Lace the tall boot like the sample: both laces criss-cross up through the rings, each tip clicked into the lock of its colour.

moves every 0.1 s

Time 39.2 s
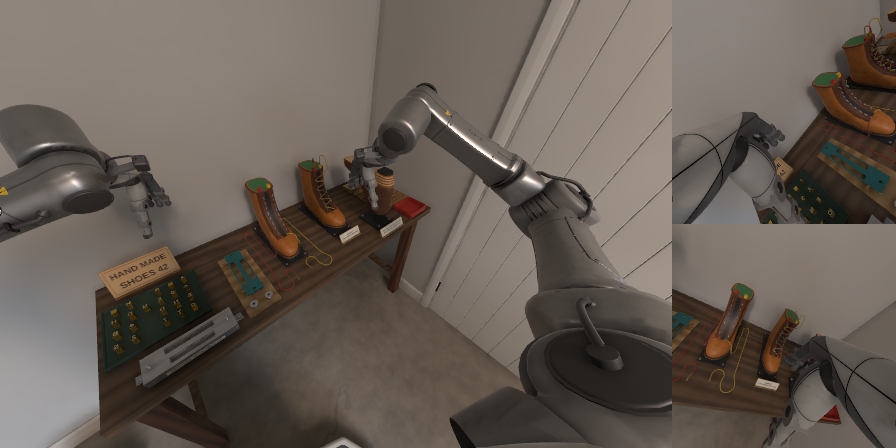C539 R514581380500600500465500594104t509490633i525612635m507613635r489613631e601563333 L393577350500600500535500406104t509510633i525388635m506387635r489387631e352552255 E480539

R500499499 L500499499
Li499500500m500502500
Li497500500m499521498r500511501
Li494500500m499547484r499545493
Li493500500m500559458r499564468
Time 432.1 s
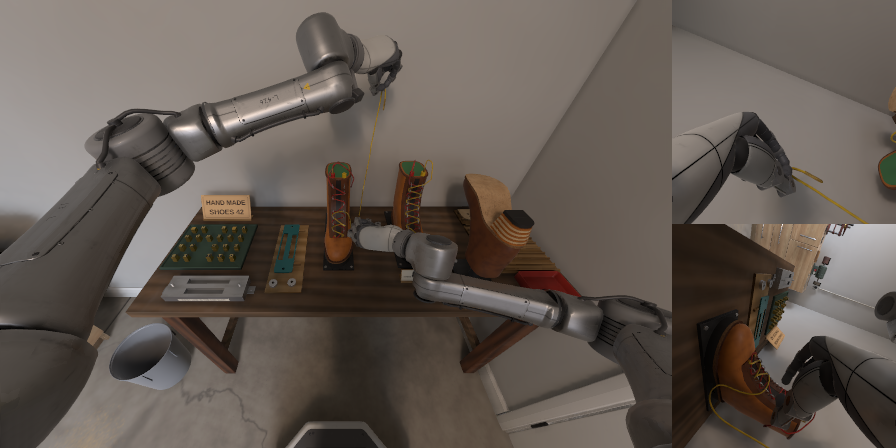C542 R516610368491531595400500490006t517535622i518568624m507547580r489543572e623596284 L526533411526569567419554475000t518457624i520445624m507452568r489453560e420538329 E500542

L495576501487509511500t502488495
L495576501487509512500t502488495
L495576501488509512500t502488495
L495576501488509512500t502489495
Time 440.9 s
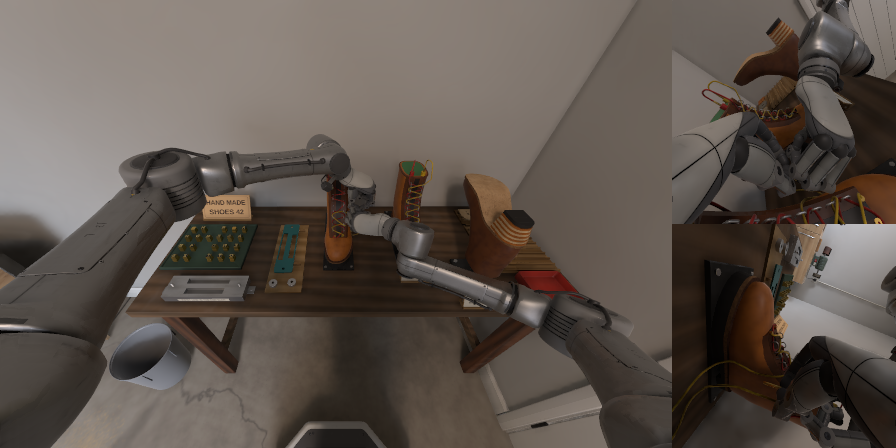C542 R514618391489527596401495490000t518543623i519561624m507547580r489543571e610605290 L515611391500598517400501496000t518457624i520445624m507452568r489453560e422551329 E500542

Rt501506500
Rt501504498i501496498m500500499r500500499
Rt501506497i501494497m500500497r500500497
hold
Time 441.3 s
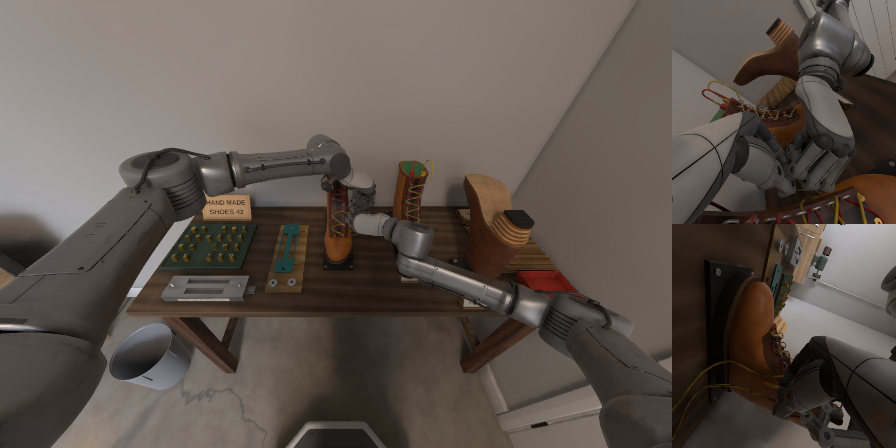C542 R514618391489527596401495490000t519545623i519559624m507547579r489543570e610605290 L515612391500598517400501496000t518457624i520445624m507452568r489453560e422551329 E500542

Rt501506498m500500496r500500497
Rr500501497
Rm500500497
Rr500501498
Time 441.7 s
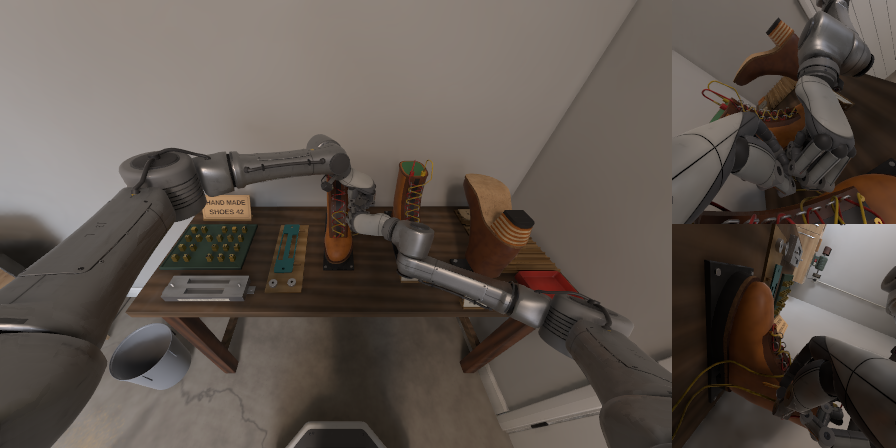C542 R514618391489527596401495490000t519545623i519559624m507547575r489544567e610605290 L515612391500598517400501496000t518457624i520445624m507452568r489453560e422551329 E500542

Lt501493496i501503497m500500502r500501502
Lt500501498i500495499m500501507r500503507
Rt501506498m500501498r500500499 Lt499507498i499490499m500503508r500502506
Lt499508499i499490500m499501509r500503508
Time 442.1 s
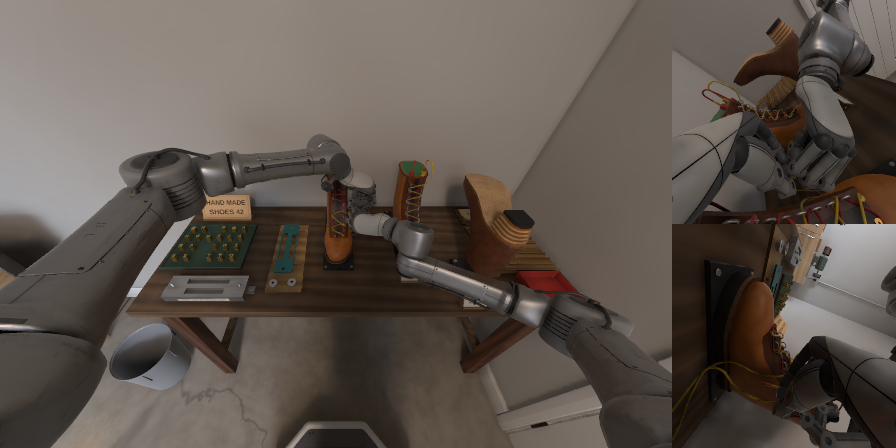C542 R514618391489527596401495490000t519545623i519559624m507547573r489545565e610605290 L515611391500598517400501496000t518460622i519438623m507454575r489456566e422551329 E500542

Ri501494498r500500499 Lr500501506
Lm499499504
Rt501506497i501494497r500500499
Rt501507497i501494497m500500499
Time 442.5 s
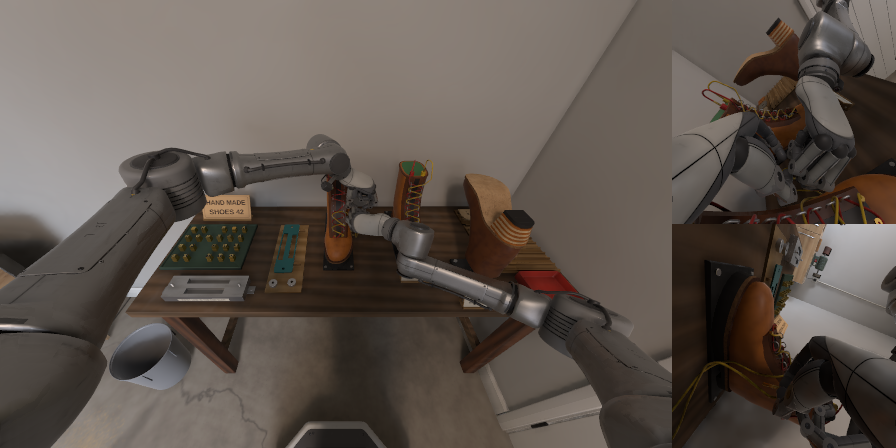C542 R514618391489527596401495490000t519545623i519559625m507548572r489545564e610605290 L515611391500598517400501496005t517465622i519433624m506453579r489457571e422551329 E500542

Rt501507497r500501499 L498495498
R499499499499501500500 L495489497500499499500
R499498497497508500500 L487479494501497497500
R499497495494516500500 L478472492501494494500
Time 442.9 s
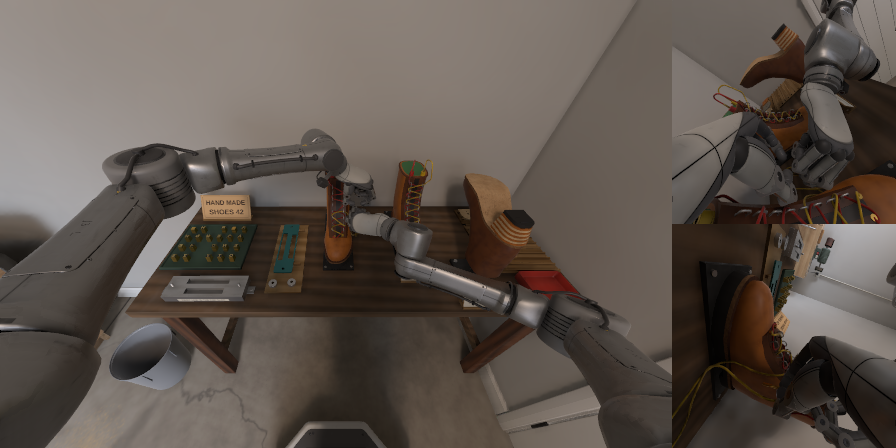C542 R515618391496530595400495498000t519545623i519559624m507548572r489546563e609605290 L512605390503598518400504493005t517465622i519433624m506453579r489457572e417549328 E500542

R497495492490525503500t501507497i501494497m500500499r500500499e491505505 L471475492500488490500e458492489
R496494491487532507500i501493497e465522508 L468485492498484487500e454499485
R495493493488534514500e450537502 L469494492497482485500
R494494493491533520500 L470501492496481484500
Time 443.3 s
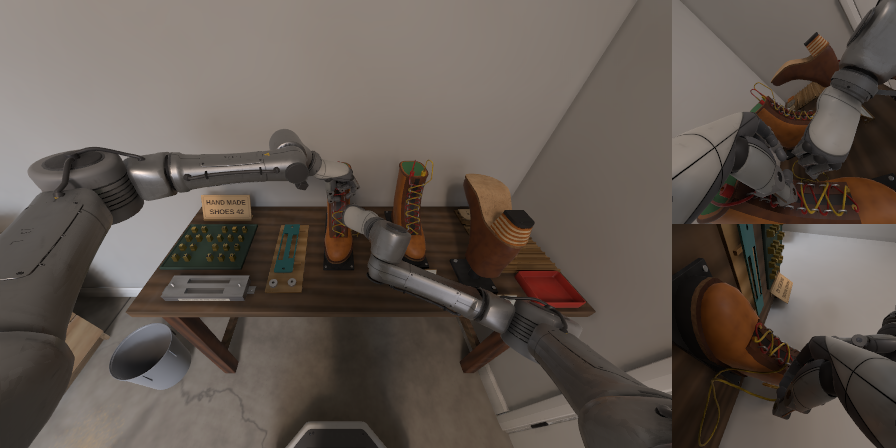C542 R515617388530548582411484542000t519545623i519558624m507548571r489546563e597613293 L500599387517597518407522469005t517465622i519433624m506453579r489457572e398548322 E500542

R494493494497532525500 L473505493496480483500
R493494495502530528500 L476510494495479483500
R490493496507527531500e443532480 L479514496494478482500
R489492498512523532500e452524481 L482516500494477481500
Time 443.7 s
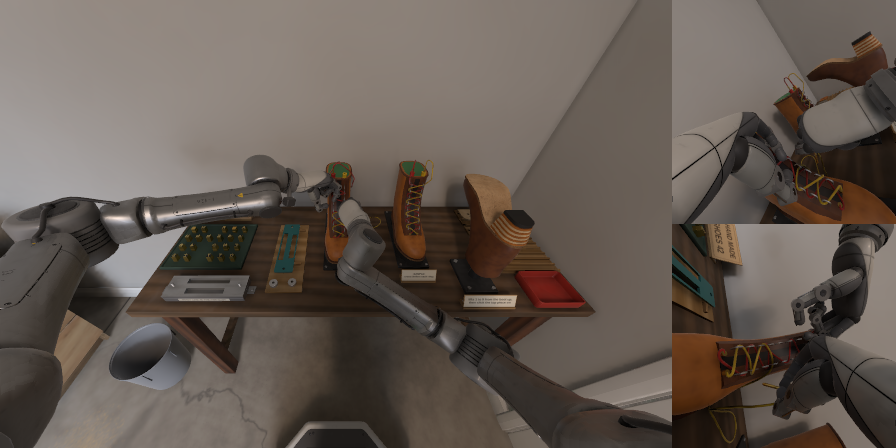C542 R513615386537560570443455569000t519545623i519558624m507548571r489546563e574629286 L491603386533592519426538444005t517465622i519433624m506453579r489457572e383565312 E500542

R489491499515517532500e473513489 L483517502494476480500
R489491499517511532500e493503498 L483516503493474480500
R490490500521505530500e501502496 L482513503492473480500
R491490501523500528500e501505491 L483511502492474481500
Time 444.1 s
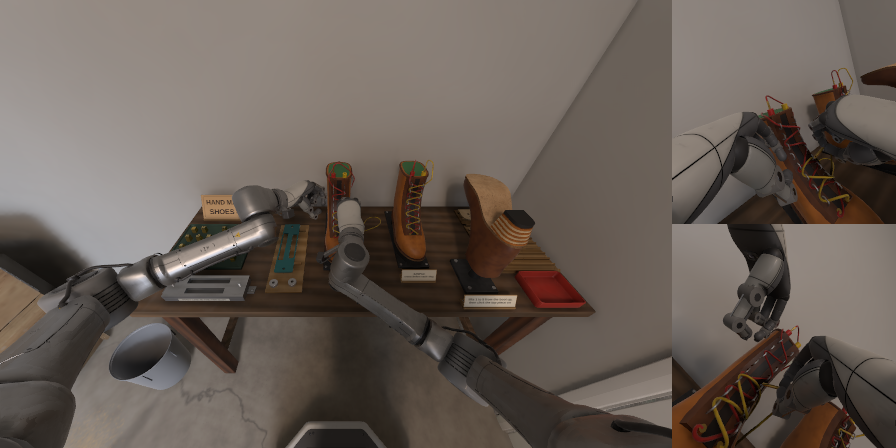C542 R507611387520554582489418557000t519545623i519558624m507548571r489546563e567633283 L483608387553581526470546417005t517465622i519433624m506453579r489457572e383596299 E500542

R491494503520497521500 L486509503494478484500
R492498506516497514500 L492506504495484488500
R494501508509498508500 L498504505497491493500
R497502507 L502503504499496498500
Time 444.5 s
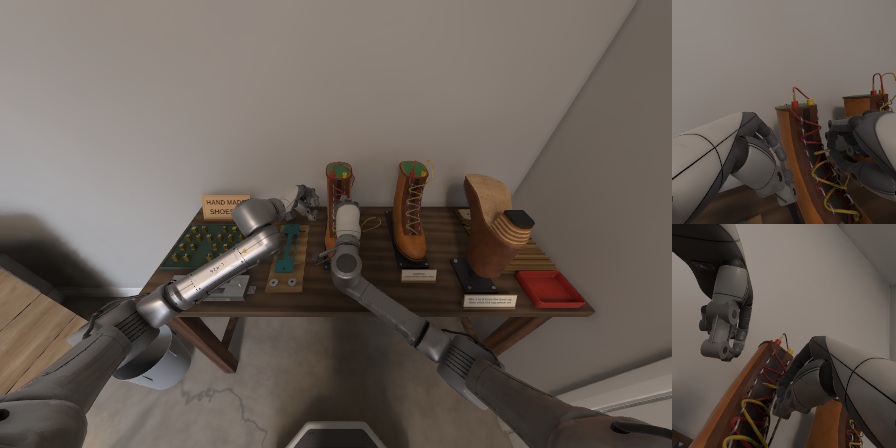C542 R503610390508541591503409540000t519545623i519558624m507548571r489546563e566633282 L480610390559574532494544410005t517465622i519433624m506453579r489457572e389612291 E500542

R499500504
L502500499500499500500
hold
hold
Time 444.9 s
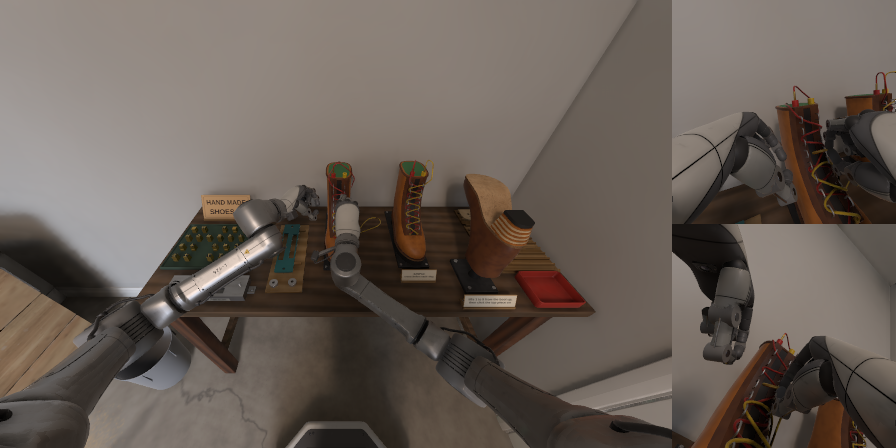C542 R503610391508541591503409540000t519545623i519558624m507548571r489546563e566633283 L481611390559574533495544410005t517465622i519433624m506453579r489457572e391613291 E500542

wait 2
R501500499 L502499499
R502500499
hold
L501500499
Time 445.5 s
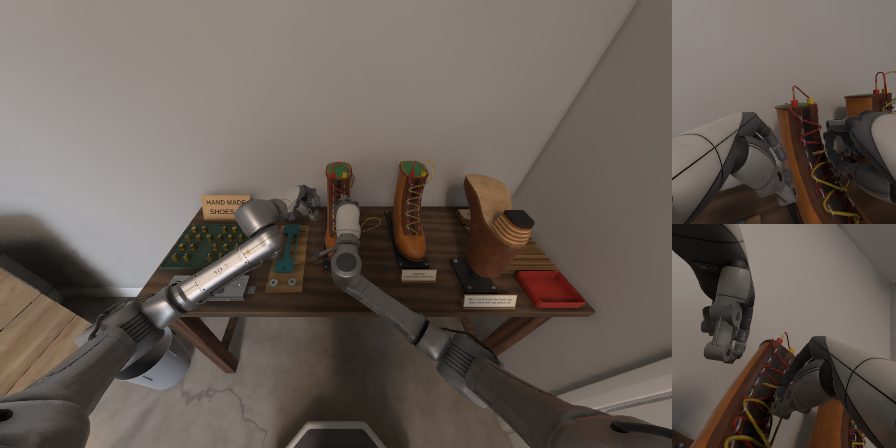C542 R503610391508541591503409541000t519545623i519558624m507548571r489546563e566633283 L481611390558574533495544410005t517465622i519433624m506453579r489457572e391613291 E500542

hold
hold
R499499502501501500500 L501499500503501500500
R498500505502501500500 L502500502505501500500
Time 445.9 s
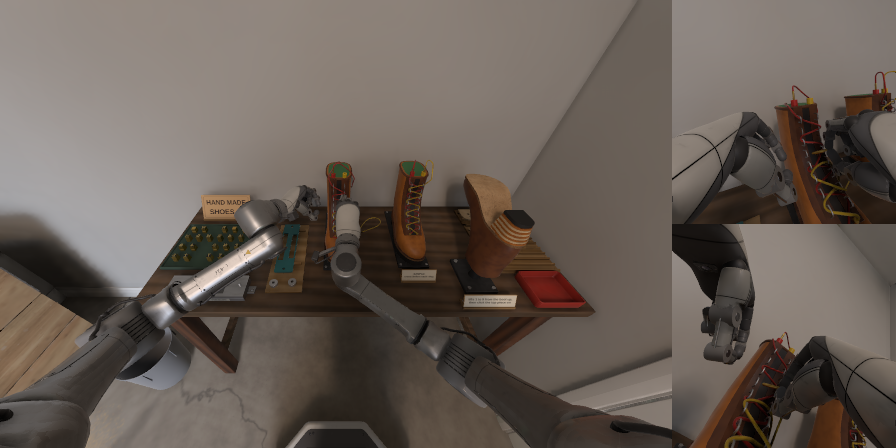C542 R503610392508540591503408540000t519545623i519558624m507548571r489546563e566633283 L481611390559574534494545411005t517465622i519433624m506453579r489457572e391614291 E500542

R497501505502502500500 L503501503506501500500
R497501504 L503502503506500500500
R497501503500497502500 L503501502506500499500
R497501503499491504500 L503500502507501499500
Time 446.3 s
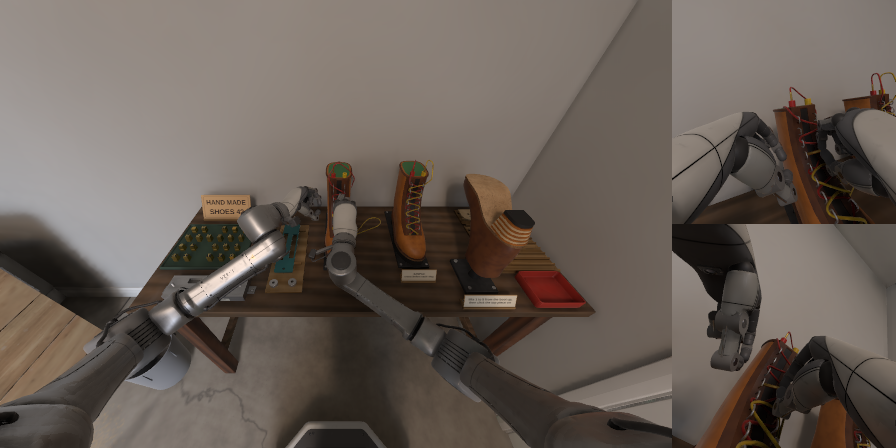C542 R502611394509539592504408539000t519545623i519558624m507548571r489546563e564632285 L482612392559571538494551414005t517465622i519433624m506453579r489457572e395617288 E500542

R498501504500486505500 L503500503507501499500
R499501505500484506500 L503501503506500499500
R498501504500483507500 L503501503506500500500
R496501503500484507500 L503501503506501500500
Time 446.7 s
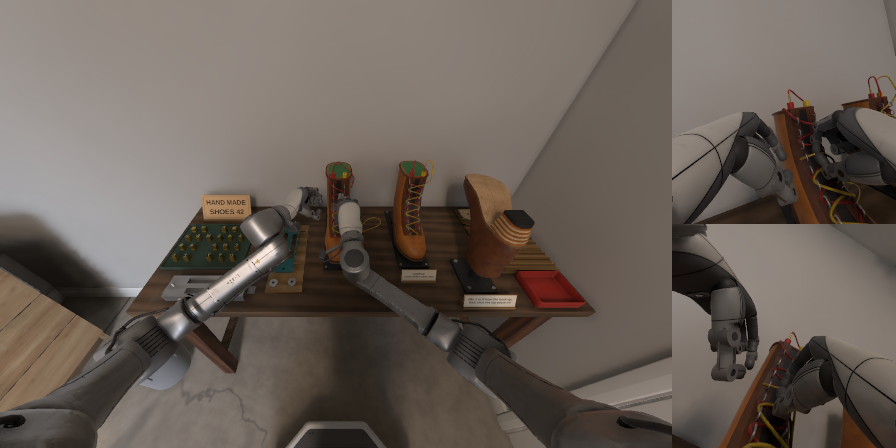C542 R499612396484539591504408540000t519545623i519558624m507548571r489546563e573629286 L483612394560566545493560420005t517465622i519433624m506453579r489457572e398621286 E500542

R496501502499486506500 L503501503507501499500
R496501501499489505500 L502501502506500499500
R497500500500494503500 L502500500504500500500
hold
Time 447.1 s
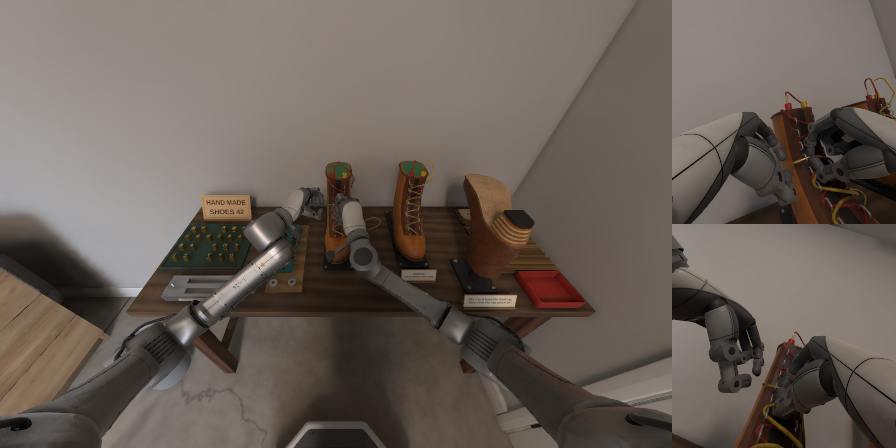C542 R496613397468538587504409541000t519545623i519558624m507548571r489546563e579626288 L484613395561562550493566426005t517465622i519433624m506453579r489457572e401624285 E500542

R499499499500499500500
Rt501506498i501495498
Rt501505498i501496498m499500501r500500501
Rm499500502r500499502 L500499500501500499500
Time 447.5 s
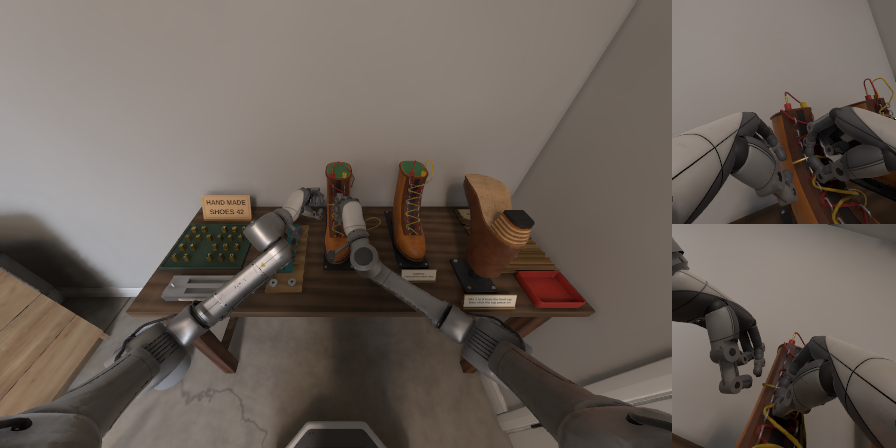C542 R496613397467538586503409541000t519545623i519558625m507548571r489546563e579626288 L484613395561562550493567426005t517465622i519433624m506453579r489457572e401624285 E500542

L502500500504499497500
L504500500509498495500
L506501500514497493500
Rt501506498m500500501 L508502501517496491500
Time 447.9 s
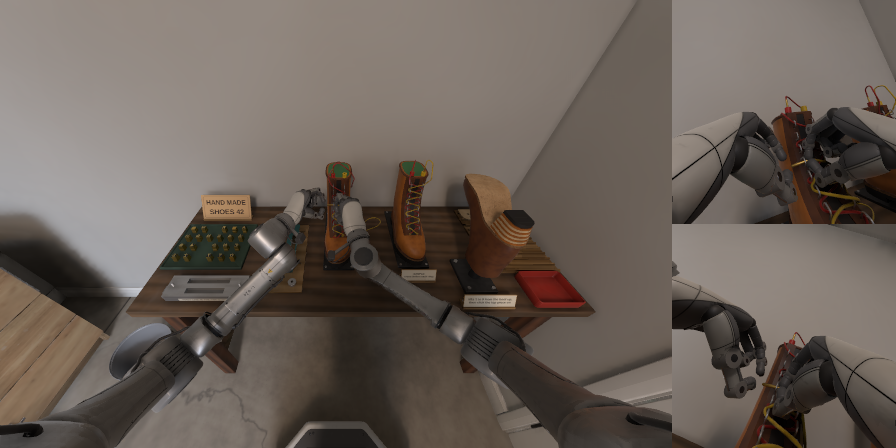C542 R496613397467538586503409541000t519545623i519559625m507548572r489545564e579626288 L486612396563551558499575434005t517465622i519433624m506453579r489457572e412632279 E500542

L509504501514496492500
L510503501508497495500
L507501501
L504500501t500498500i499502500
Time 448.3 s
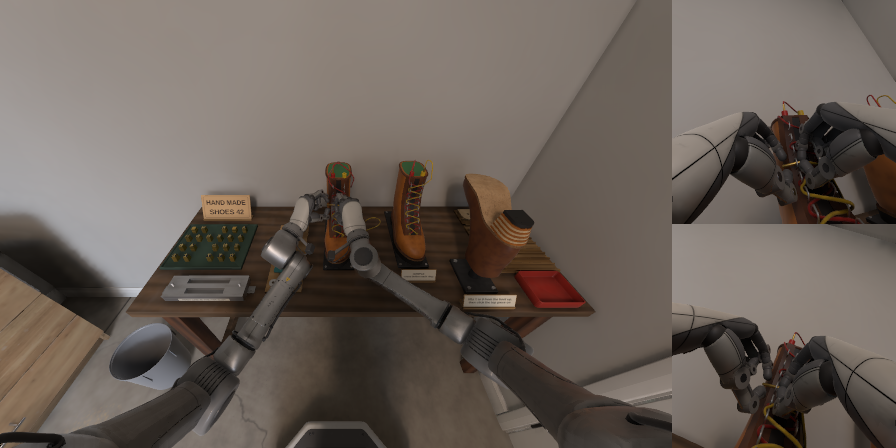C542 R496613397467538586503409541000t519545623i519559625m507547573r489545564e579626288 L489613397564538566508583445005t517465622i519433624m506453579r489457572e429639273 E500542

L502499500t501495500i500505500
hold
Lt501495500i501506500
Lt501495500i501506500m500499501
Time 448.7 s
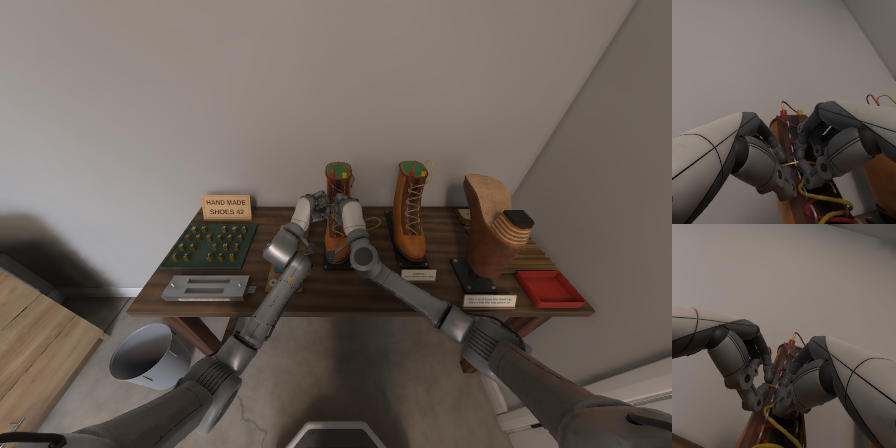C542 R496613397467538586503409541000t519545623i519559625m507547573r489545564e579626288 L490613398564538567508583445000t518461622i519437624m506454579r489457572e430639273 E500542

Lt501495500i501506500
Lt501495500i501506499
Lt500497499i500503498r500500499
Lt501493496i501507495m500500497r500500497
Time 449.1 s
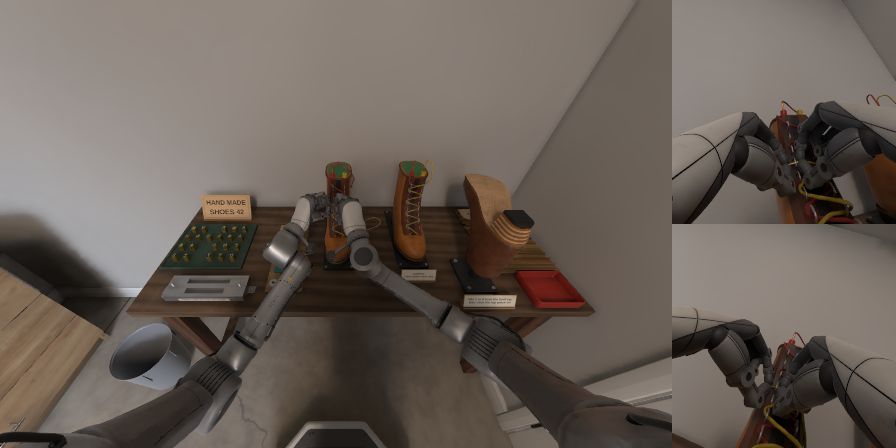C542 R496613397467538586503409541000t519545623i519559625m507547573r489545564e579626288 L490613398564538567508583445000t518457623i520441625m506453580r489457571e430639273 E500542

Lt501489494i502511493
Lt501489495m500500496r500500497
Lt501489496m500500497r500500497
Lt501490496i501510495m500500497r500500497
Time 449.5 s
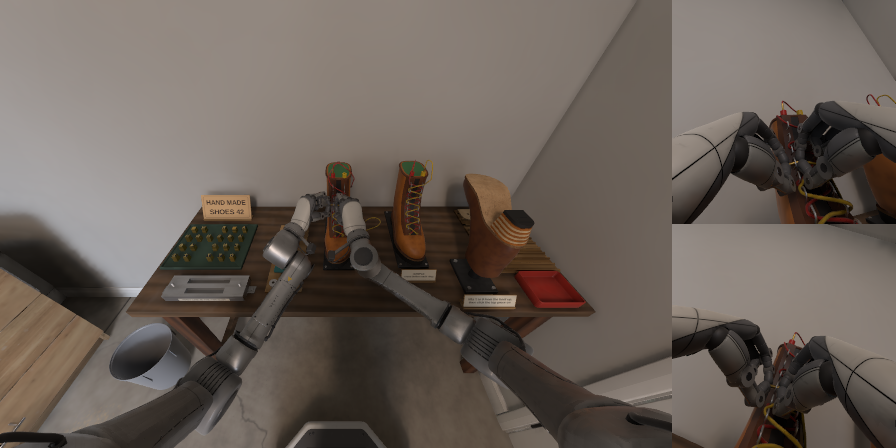C542 R496613397467538586503409541000t519545623i519559625m507547573r489545564e579626288 L490613398564538567508583445000t519455622i520442623m506453577r489457568e430639273 E500542

Lt501490496m500500497r500500497
L499499499t501491496i501508496m500500497r500499497
Ri501494498m500500499 Lt500495498i500505498m500500497r500499497
Lt500496498i500504499m500500497r500499497
